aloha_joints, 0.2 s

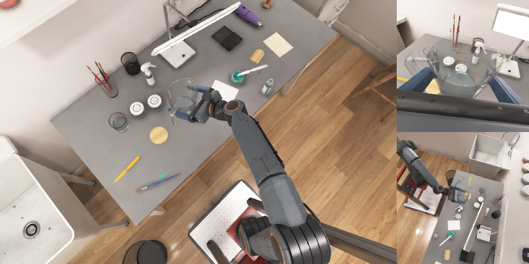R joints 29 -3 120 74 37 86, 695 -144 1013, 84 21 -51, 22 -97 -3, 120. Torso joints 405. Camera 322 107 1906, 24 -22 -95, -69 -72 -1
[0.506, -0.052, 2.095, 1.294, 0.653, 1.509, 0.93, 0.405]

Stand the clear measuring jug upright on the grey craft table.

[0.432, 0.002, 2.030, 1.270, 0.725, 1.471, 0.89, 0.405]
